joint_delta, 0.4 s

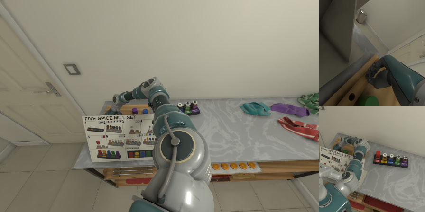R joints 69 59 -104 57 140 -37 -72, 576 -418 42, -2 -3 -100, 77 64 -3, 3, tips 14 37 124, 25 54 126, 7 56 125, -10 40 61, -21 39 55. Torso joints 844. Base. Head -70 45. Camera 82 -83 708, 24 -67 -71, -94 -34 0

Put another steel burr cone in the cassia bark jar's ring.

R503502500502497499502497t501511496i498493498m500496498r500500497l500501497 B500500500 E500500
